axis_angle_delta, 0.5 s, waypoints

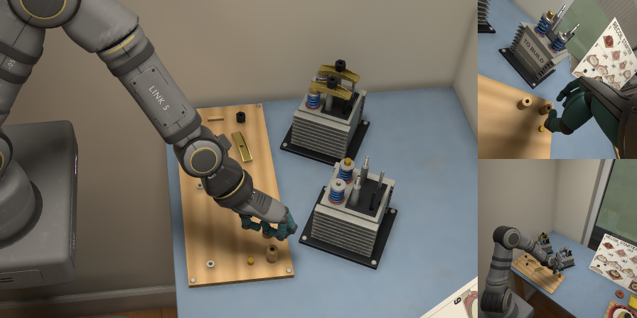R 484 -46 62, 0 1 -100, 91 -42 0, 11, tips 15 22 90, 15 56 91, 6 36 62. Base. Camera 355 -720 1071, 8 64 -77, 99 -12 0

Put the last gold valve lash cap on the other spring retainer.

position: -2.8 -1.7 -3.8; rotation: -0.05 0.04 -1.00 10.4; gripper: 1.1; thumb: 0.0 0.0 0.0; index: 0.0 0.0 0.0; middle: 0.0 0.0 0.0
base: 0.0 0.0 0.0
